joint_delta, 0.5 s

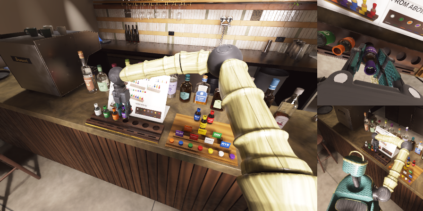R joints 110 22 65 88 111 75 -86, 804 0 103, -1 -1 -100, -57 -82 1, 35. Torso joints 672. Base. Head -16 36. Camera 135 -23 616, 78 -22 -59, -27 -96 0

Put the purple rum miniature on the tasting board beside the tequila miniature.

R491494498495493490502489 B500500500
